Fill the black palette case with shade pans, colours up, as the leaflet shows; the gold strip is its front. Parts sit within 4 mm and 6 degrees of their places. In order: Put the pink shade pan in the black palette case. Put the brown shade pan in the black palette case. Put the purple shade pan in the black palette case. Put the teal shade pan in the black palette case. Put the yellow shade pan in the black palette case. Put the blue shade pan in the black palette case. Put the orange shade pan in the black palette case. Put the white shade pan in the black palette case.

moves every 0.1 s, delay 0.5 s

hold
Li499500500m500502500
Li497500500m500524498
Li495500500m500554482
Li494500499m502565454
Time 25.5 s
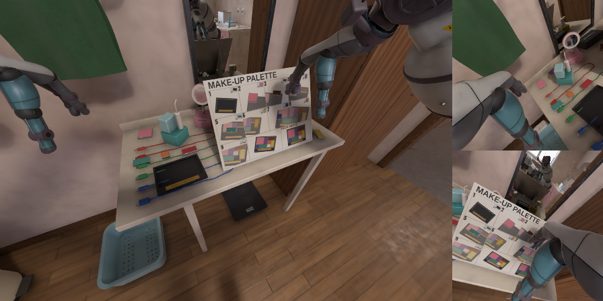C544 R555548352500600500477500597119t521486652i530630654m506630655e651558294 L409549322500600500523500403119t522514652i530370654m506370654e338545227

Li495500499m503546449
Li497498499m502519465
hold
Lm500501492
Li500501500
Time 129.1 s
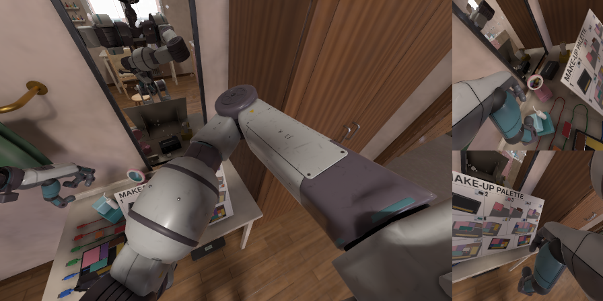C544 R467635277500600500537500593024t524527633i525589635m509554592e511554344 L372621324498600495472495404025t524473634i525411636m509445592e333544191

L549520528500532500500e515510566
L548524526500533500500e519513566
L546526523500534500500e523516564
L543527521500535501500e527519561
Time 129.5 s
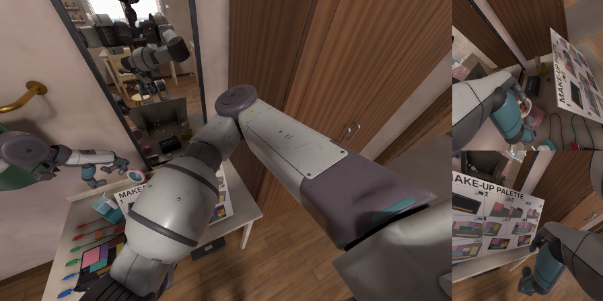C544 R467635277500600500537500593024t524527633i525589635m509554592e511554344 L392623339495600494435493424025t524473634i525411636m509445592e332543219

L539528519501535501500e530520558
L536530517500534501500e533521555
L533531515500534501500e536521551
L531531515501535500500e539520548
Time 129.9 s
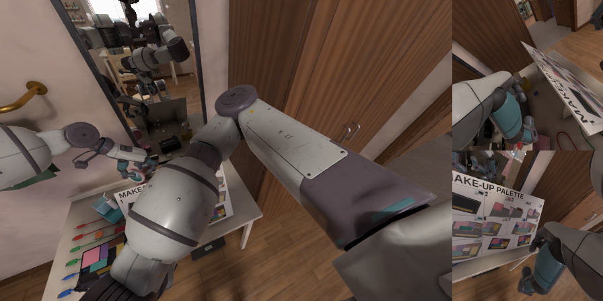C544 R467635277500600500537500593024t524527633i525589635m509554592e511554344 L412633350493600496407492463025t524473634i525411636m509445592e338547247

L530533513501535500500e541519545
L529536511500534501500e543521543
L528535510501534501500e544520540
L525536508501534501500e545519535
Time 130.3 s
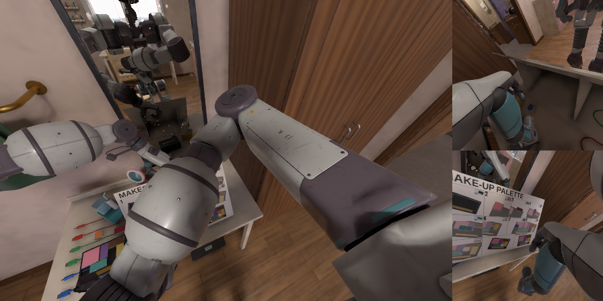C544 R467635277500600500537500593024t524527633i525589635m509554592e511554344 L428645358491600501401491513025t524473634i525411636m509445592e351555272

L520532505501529501500e539515527
L515526503500522501500e530512519
L509519499500514501500e519509512
L504513497500508501500
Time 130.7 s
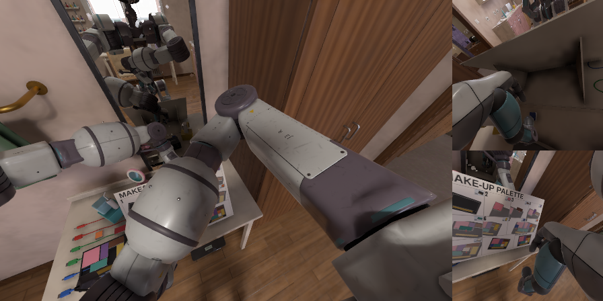C544 R467635277500600500537500593024t524527633i525589635m509554592e511554344 L441659364493600505420491560025t524473634i525411636m509445592e367564291

L500505499
L500502499500501500500
hold
hold
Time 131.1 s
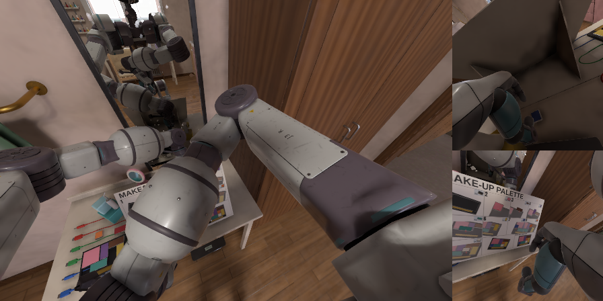C544 R467635277500600500537500593024t524527633i525589635m509554592e511554344 L449672366496600507449492585025t524473634i525411636m509445592e383572303

L501506500501500501500
L501513499502499502500
L501519499503499502500
L501521501504499501500
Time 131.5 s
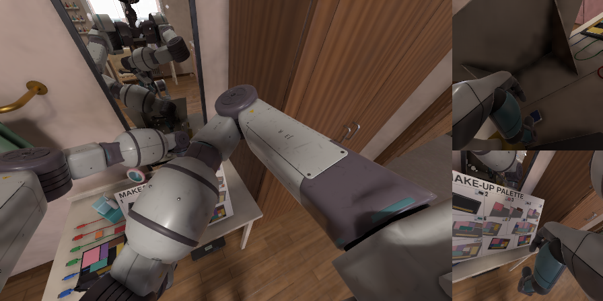C544 R467635277500600500537500593024t524527633i525589635m509554592e511554344 L450674365496600508453492588025t524473634i525411636m509445592e386573305

L500521501
L499520501501500501500e506507501
L499514502
L500508501
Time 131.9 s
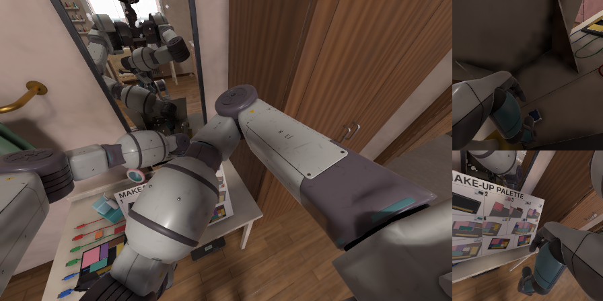C544 R467635277500600500537500593024t524527633i525589635m509554592e511554344 L450678365494599509452489587025t524473634i525411636m509445592e387575304

L500504500
hold
hold
L500500500498500498500t500498500i501502500
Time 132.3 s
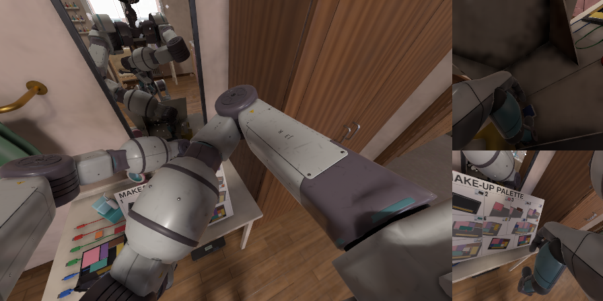C544 R467635277500600500537500593024t524527633i525589635m509554592e511554344 L450686366493599512452486587025t524473634i525411636m509445592e389579304

L500498501496500497500t500498499i500502499
L500498501496500498500t500495498i501505498m500500498
Lt500492498i501508497m500501496
Lt500499501i500502501m500500501
Lt500499502i500502502
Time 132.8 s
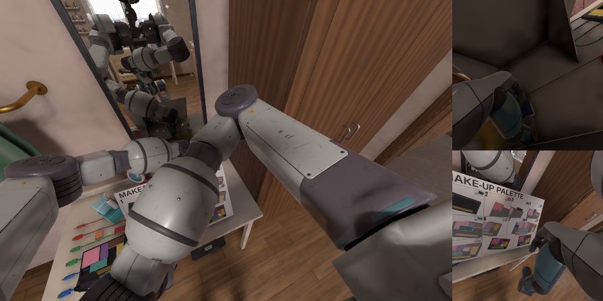C544 R467635277500600500537500593024t524527633i525589635m509554592e511554344 L450687366493599512452486587025t524473634i525411636m509445592e390580305

Lt500499501i500503502
Lt500497500i501505500
Lt500496500i501505500
Lt500496500i501505500
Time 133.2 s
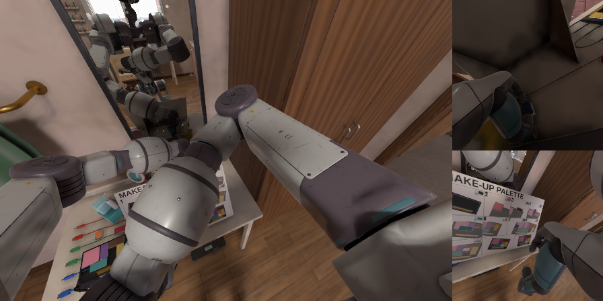C544 R467635277500600500537500593024t524527633i525589635m509554592e511554344 L450687366496600507452491587016t524468632i526417633m509446590e391581305

Lt500500499i500502499
Lt500496497i500505497m500500497
Lt501492496i501508496m500501496
Lt501490496i502508496m500500496
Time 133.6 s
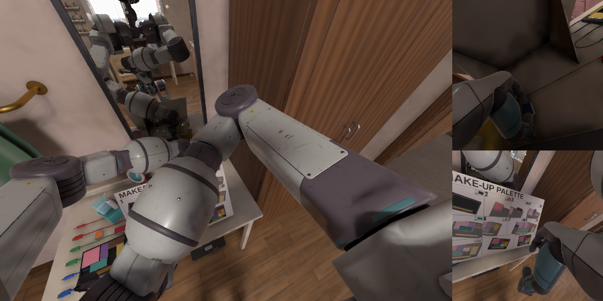C544 R467635277500600500537500593024t524527633i525589635m509554592e511554344 L450687366496600508452491587013t525466633i526420635m509445593e391581305

Lt501489496i502510496m500500496
Lm500500496
Lm500500496
Lm500500496
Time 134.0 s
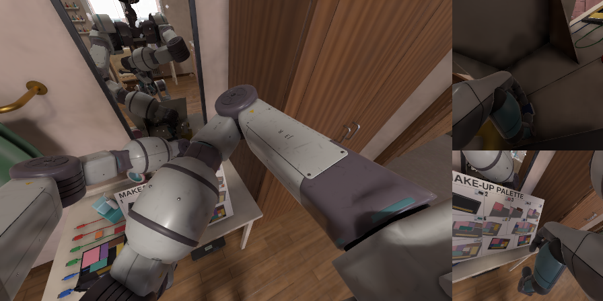C544 R467635277500600500537500593024t524527633i525589635m509554592e511554344 L450687366496600508452491587012t524466633i526422635m509445592e391581305

hold
L502497497m500500496
L503493494500500501500
L500484493
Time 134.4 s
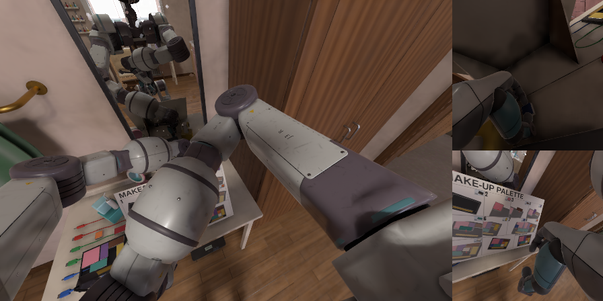C544 R467635277500600500537500593024t524527633i525589635m509554592e511554344 L450687366496600508452491587011t524465634i527422636m509446586e391581305

L494475493500500502500m500499498e486482497
L485464494500500503500e481474496
L477455494499500504500e478470494
L469451495498500504500e475469491
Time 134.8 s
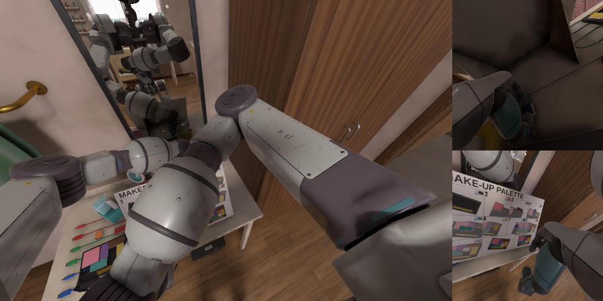C544 R467635277500600500537500593024t524527633i525589635m509554592e511554344 L450687366496600508452491587011t524465634i527422636m509446582e391580305

L465450496498500503500e475469489
L463451496498500503500e476470487
L463452495498500504500e477471486
L463455493498500504500e478473485
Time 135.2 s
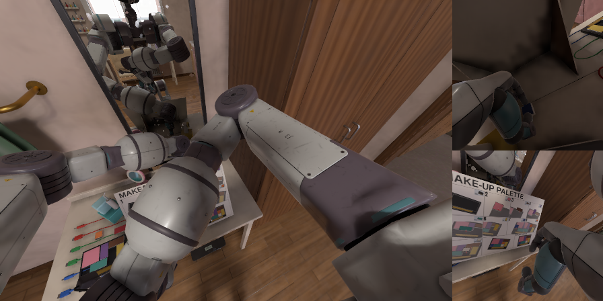C544 R467635277500600500537500593024t524527633i525589635m509554592e511554344 L448676363492599508452489587012t524465634i527422636m509445579e385573303

L462457492498500503500e478475482
L461457491499500502500e477475479
L460459488499500502500e477476476
L460463482499500502500e475479472
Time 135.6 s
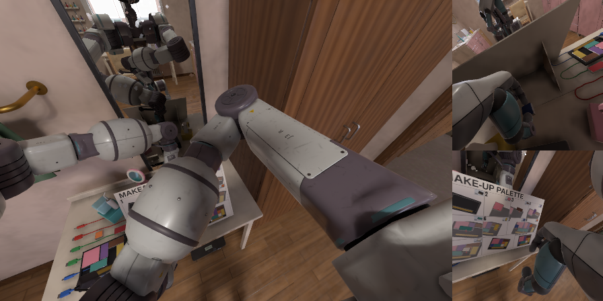C544 R467635277500600500537500593024t524527633i525589635m509554592e511554344 L434656361488599507453488587012t524465634i527422636m509445578e374560298

L460465478500501502500e473481467
L460471470501502501500e471485460
L460477464502502499500e469488453
L463485459502502498500e470492448
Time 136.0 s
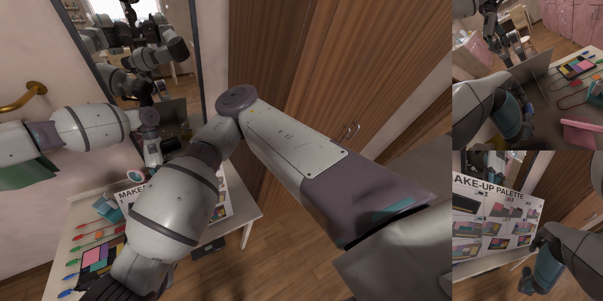C544 R467635277500600500537500593024t524527633i525589635m509554592e511554344 L418637357484598506454487588012t524465634i527422636m509445578e364549290

L466495454502502498500e472498446
L469503452502503497500e475502444
L472511449502503496500e477505440
L474519447502502496500e481508440
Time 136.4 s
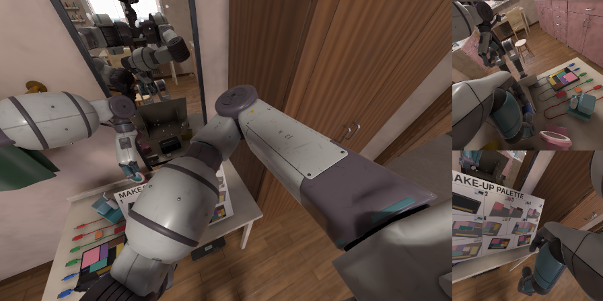C544 R467635277500600500537500593024t524527633i525589635m509554592e511554344 L401623348482598508455485588012t524465634i527422636m509445578e352541276

L475526446501502496500e485509441
L477532447500502496500
L479537450500502496500
L481542453499502497500
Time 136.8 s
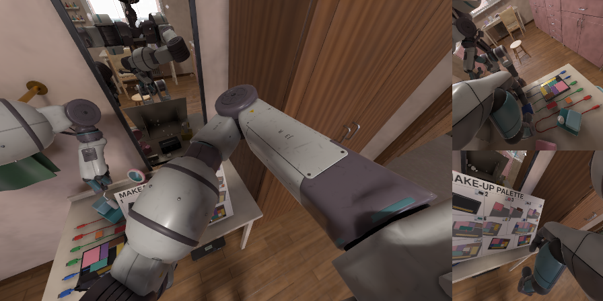C544 R467635277500600500537500593024t524527633i525589635m509554592e511554344 L387619329486598513458482589012t524465634i527422636m509445578e340540253

L482544455499501497500
L484547458498500498500
L486551461498499499500
L488554465497499499500
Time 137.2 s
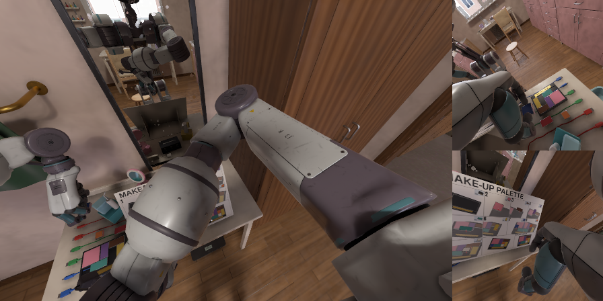C544 R467636277500600500537500593024t524527633i525589635m509554592e511554344 L376630307492598516460482590012t524465634i527422636m509445578e333543228

L490554469497498499500e500507498
L493548477497497500500
L496539485498496501500
L499527491498497501500
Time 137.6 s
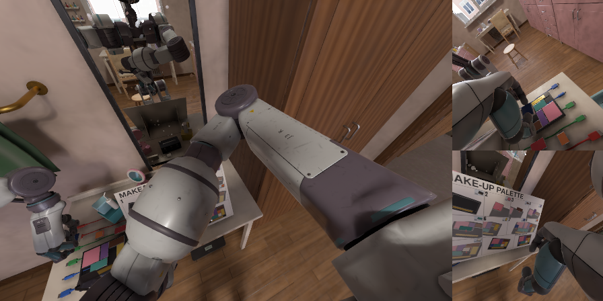C544 R467636277500600500537500593024t524527633i525589635m509554592e511554344 L369649288497599514461485591012t524465634i527422636m509445578e332548211

L500517495499498501500
L500508498
hold
hold
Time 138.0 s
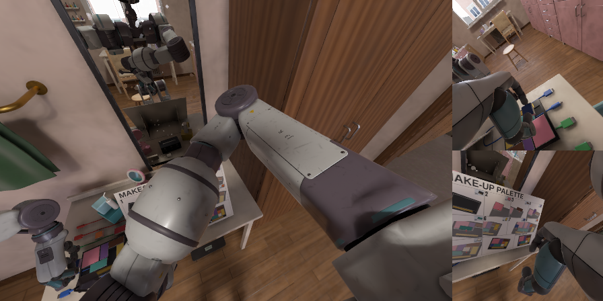C544 R467635277500600500537500593024t524527633i525589635m509554592e511554344 L365671275498599510458490590012t524465634i527422636m509445578e332551210

hold
L501501500499500500500
L501503500497499499500
L501505499497499498500
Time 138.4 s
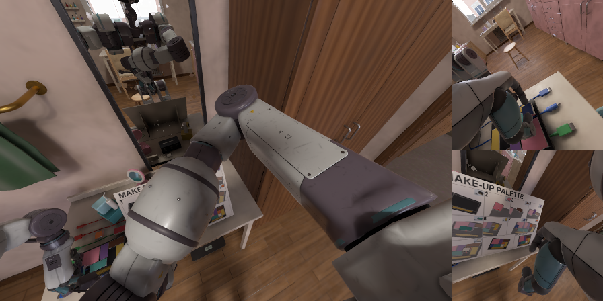C544 R467635277500600500537500593024t524527633i525589635m509554592e511554344 L364679272496600508455491589012t524465634i527422636m509445578e332553212

L501505499497499497500
L501505499
L501505500499499499500
L500506500
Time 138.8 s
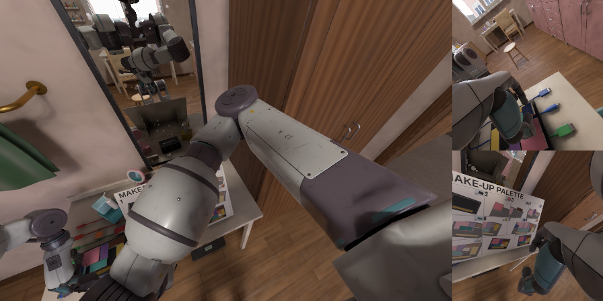C544 R467635277500600500537500593024t524527633i525589635m509554592e511554344 L365680272496600507455492589012t524465634i527422636m509445578e332554212

L501504501
L502502504
L502500505
L501502504
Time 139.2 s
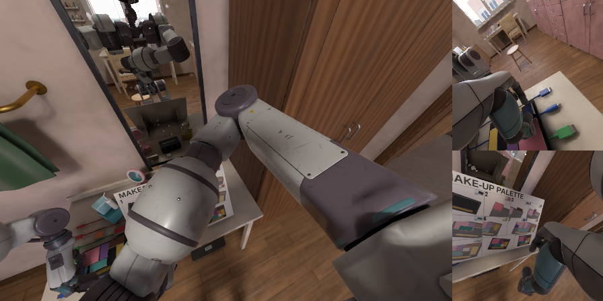C544 R467635277500600500537500593024t524527633i525589635m509554592e511554344 L365682271499600504454496589012t524465634i527422636m509445578e333555215

L500504502
hold
L500501500
hold
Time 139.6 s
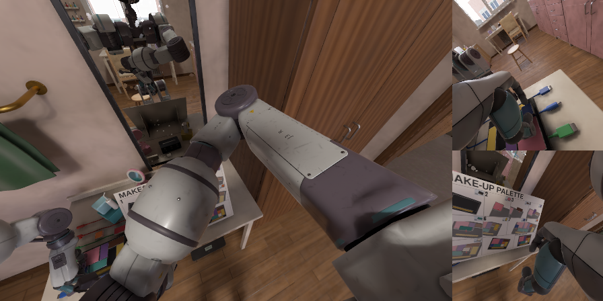C544 R467635277500600500537500593024t524527633i525589635m509554592e511554344 L366683272499600504453497588012t524465634i527422636m509445578e333556217

hold
L500500499t502489495
L500499498t502492497i501507497
L500499498t500497499i500503499
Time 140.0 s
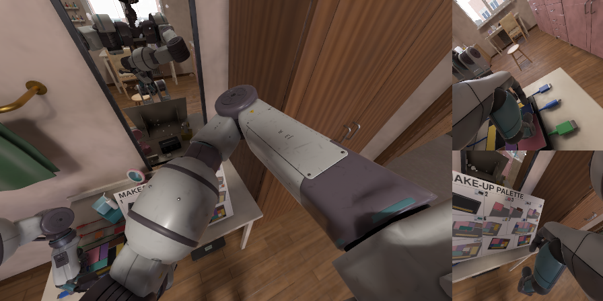C544 R467635277500600500537500593024t524527633i525589635m509554592e511554344 L366684273499600503453497588012t524465634i527422636m509445578e333556218

Lt499500500i500499500
Lt499501500
Lt500502500i500498500
hold
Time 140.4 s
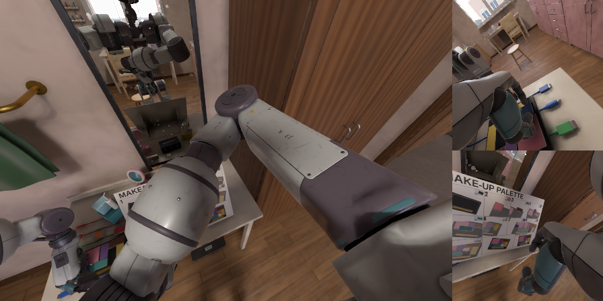C544 R467635277500600500537500593024t524527633i525589635m509554592e511554344 L366684273499600504453497588012t525465634i527422636m509445578e333556218

Lt500502500i499496500m500501506
Lt500501500m500502509
Lt500499499m500501510
Lm500500507
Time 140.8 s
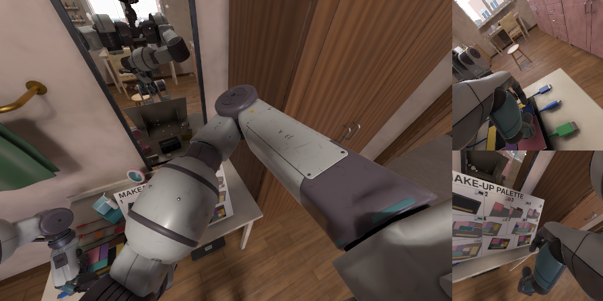C544 R467635277500600500537500593024t524527633i525589635m509554592e511554344 L366684272499600504453497588013t524466634i527421636m509445578e333556217

Li500500499m500499505
hold
hold
Lm500500501
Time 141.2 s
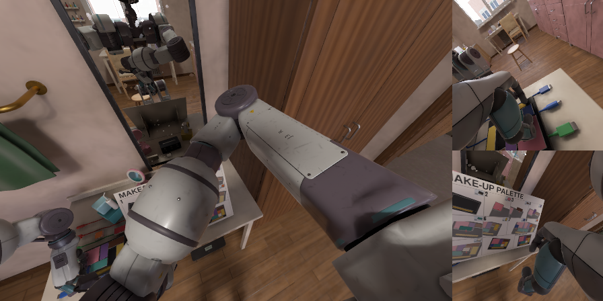C544 R467635277500600500537500593024t524527633i525589635m509554592e511554344 L366684272499600504453497588016t524468634i526417636m509446586e333556217

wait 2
L500493500t500504500i499496500
L499486501500499500500t500507501i499493500
L498477506500493500500t500506500
L496473511499486500500t500503500e499490492
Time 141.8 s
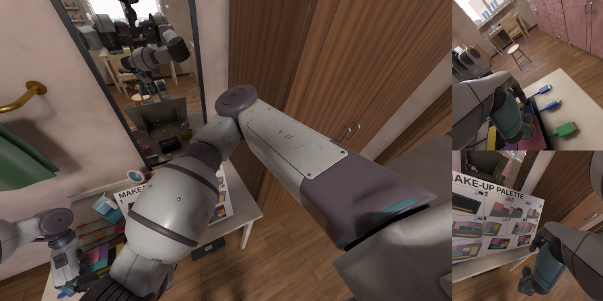C544 R467635277500600500537500593024t524527633i525589635m509554592e511554344 L366684272499600504453497588015t524467633i526417635m509446592e333556217

L494477519499477500500e499491495
L492486526499470499500e500496499
L490494528499466499500
L489496530500465499500
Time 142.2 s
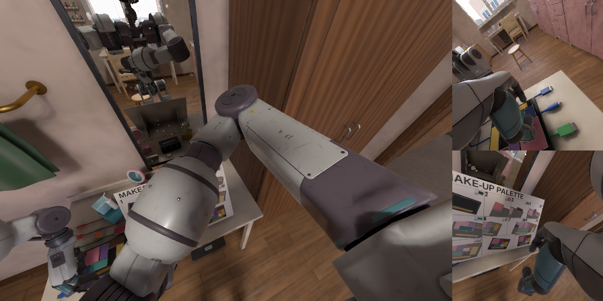C544 R467635277500600500537500593024t524527633i525589635m509554592e511554344 L365680273499600504452496588022t524472633i525412635m509446593e333555216

L489498528500465499500
L489497528500465499500
L490497528500465500500e499497495
L490498528501465500500e499496494
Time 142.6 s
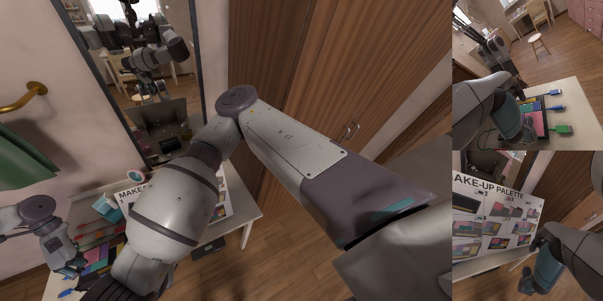C544 R467636277500600500537500593024t524527633i525589635m509554592e511554344 L363672282498600502424498565025t524473633i525410635m509446593e332553214

L490499528501465499500
L489499527501467499500
L492507520501473500500
L495512515502481500500
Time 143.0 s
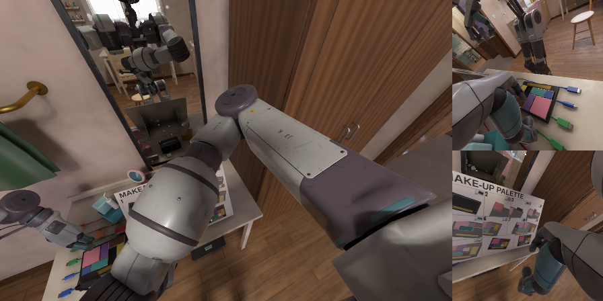C544 R467636277500600500537500593024t524527633i525589635m509554592e511554344 L358671294499600499402499519025t524473633i525410635m509446593e332553213

L497513508502489500500
L499511503
L500507500
hold
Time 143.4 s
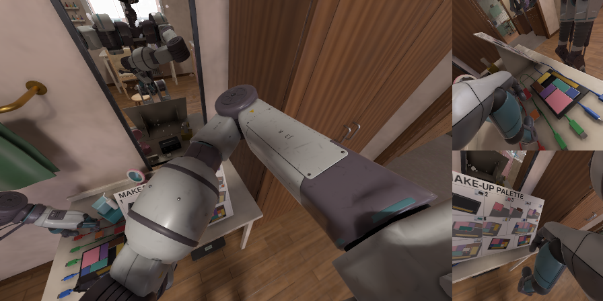C544 R467635277500600500537500593024t524527633i525589635m509554592e511554344 L355670305500600498404499471025t524473633i525410635m509446593e332552211

hold
L503506498500501500500
L506513496500502500500
L508520495500503500500
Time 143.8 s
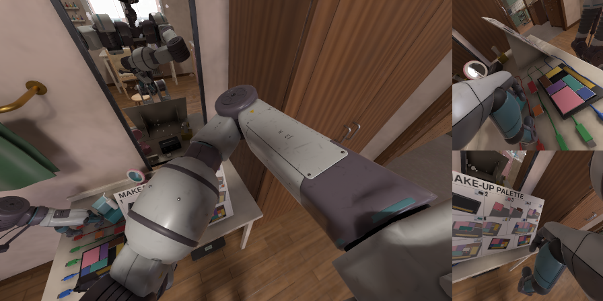C544 R467635277500600500537500593024t524527633i525589635m509554592e511554344 L354675308500600499409500459025t524473633i525410635m509446593e332553212

L507522496500503500500e501506511
L506522497500502500500e502506512
L503519499
L501513499
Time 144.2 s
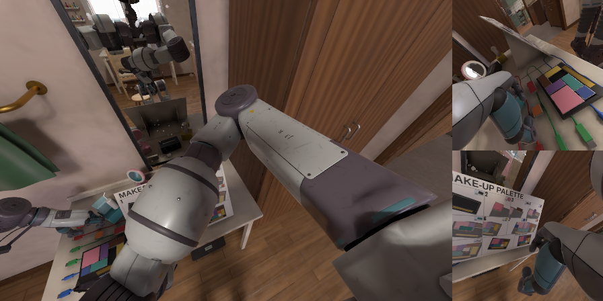C544 R467635277500600500537500593024t524527633i525589635m509554592e511554344 L354676307500600500409500460025t524473633i525410635m509446593e332554212

L501510498
L499504500
hold
hold
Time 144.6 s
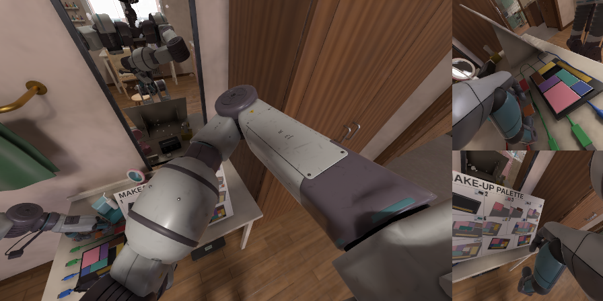C544 R467635277500600501537500593024t524527633i525589635m509554592e511554344 L357686306500600500407500463025t524473633i525410635m509446593e333557216

hold
L500497500t500497500i500503500
L500494500t500498500i500502500
Lt500495499i500504499m500500497
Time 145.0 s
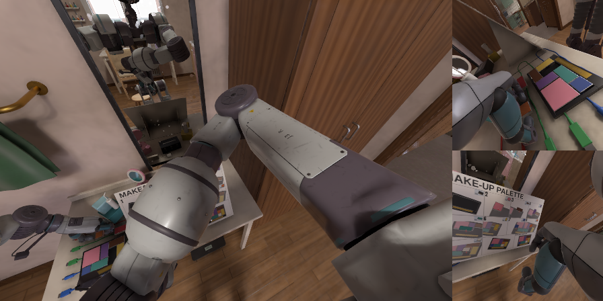C544 R467636277500600500537500593024t524527633i525589635m509554592e511554344 L357689306500600500407500463025t524473633i525410635m509446593e333559219

L500498500t500492498i501507498m500501496
Lt500499500i500502500m500500501
Lt500499501i500503501
Lt500500501i500503501
Lt500497501i500504501
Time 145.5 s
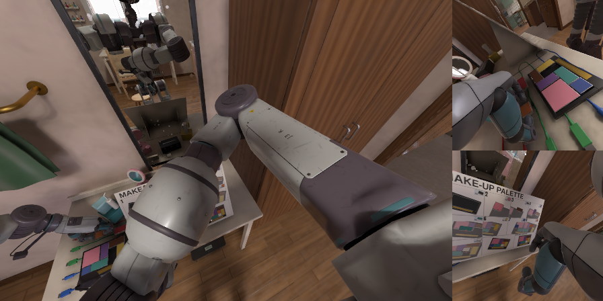C544 R467636277500600500537500593024t524527633i525589635m509554592e511554344 L357688306500600500407500462022t524471633i525412635m509446593e333559218

Lt500496500i501504500
Lt500496500i501505500
Lt500499500i500502500
Lt500498498i500503498m500500499
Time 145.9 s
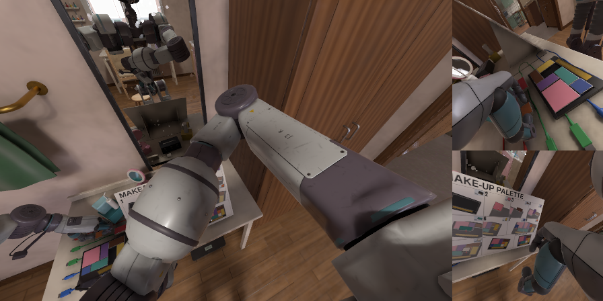C544 R467636277500600500537500593024t524527633i525589635m509554592e511554344 L357687306500600500407500463015t524467633i526417635m509446593e333558218

Lt501494497i501506497m500501496
Lt501491496i502509496
Lm500500496
Lt501490496i501510496m500500496
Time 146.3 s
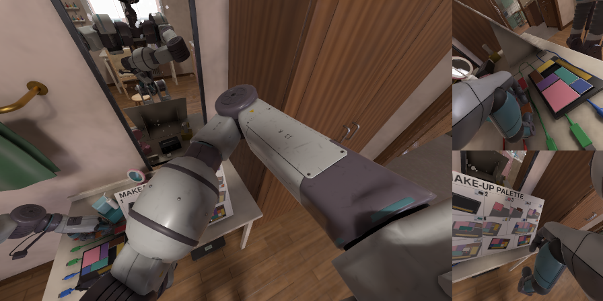C544 R467636277500600500537500593024t524527633i525589635m509554592e511554344 L357687306500600500407500463011t524465634i526421636m509446593e333558218

Li501510496m500500496
Lm500500496
hold
L499496498501499499500m500500496
L499491495502498498500
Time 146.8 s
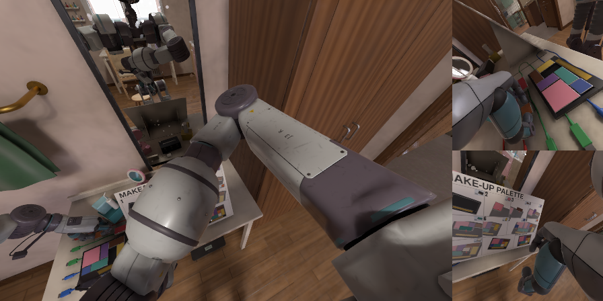C544 R467636277500600500537500593024t524527633i525589635m509554592e511554344 L357687306500600500407500463011t524465633i527421635m509446589e333558218

L499483492502498497500m500499497
L503477490502499496500
L514474484501500495500
L529476479500500495500m500499499
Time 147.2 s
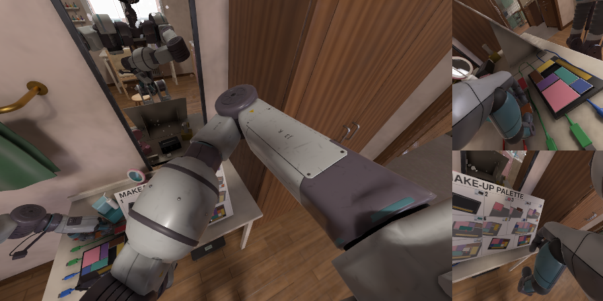C544 R467636277500600500537500593024t524527633i525589635m509554592e511554344 L357687306500600500407500463011t524465633i526421635m509446584e333558218

L540485476500500496500
L544495475500499496500
L539505479502497495500
L529511486503496495500
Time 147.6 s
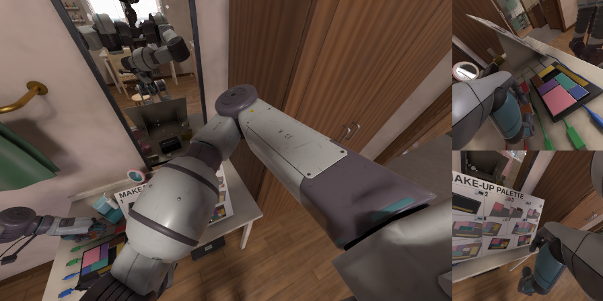C544 R467636277500600500537500593024t524527633i525589635m509554592e511554344 L357681303503600503408504461011t524465633i526421635m509445580e333556211

L517514492502497497500
L509512496501498498500
L503507499
hold
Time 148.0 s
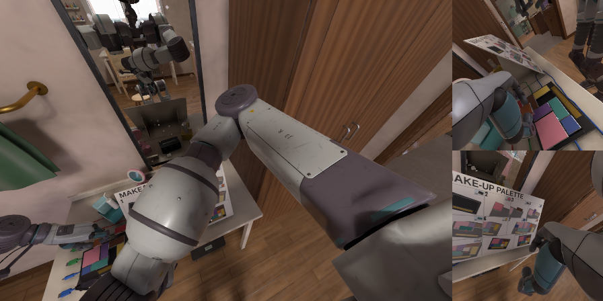C544 R467636278500600500537500593024t524527633i525589635m509554592e511554344 L372674294509600503409509460012t524465633i526421635m509444579e332552200

hold
hold
hold
L501502501500501500500
